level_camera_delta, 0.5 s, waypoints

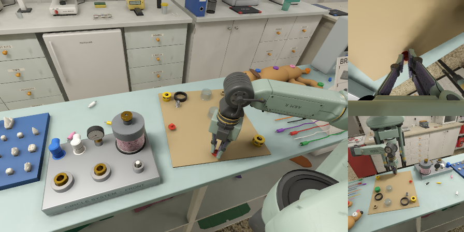R 172 518 386, -1 100 0, 92 0 -39, 10. Base. Camera 558, 4 69 72, 100 -5 0

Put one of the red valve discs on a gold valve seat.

R499487500500500500497 B501500500
